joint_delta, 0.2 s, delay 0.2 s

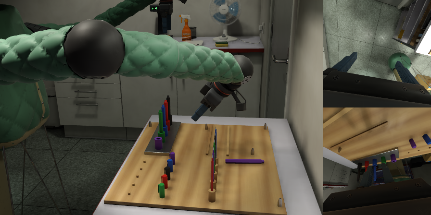R joints 102 23 -112 85 -39 85 61, 744 12 132, -60 21 -77, -22 -97 -10, 27. L joints -13 85 40 109 94 -117 17, 538 692 319, 0 0 -100, 0 -100 0, 110. Torso joints 608. Base. Camera 842 -1095 555, -18 92 -34, 98 18 -4

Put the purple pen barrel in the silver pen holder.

R525473460421300490330500 L501501501500501499501500 T499 B500500500
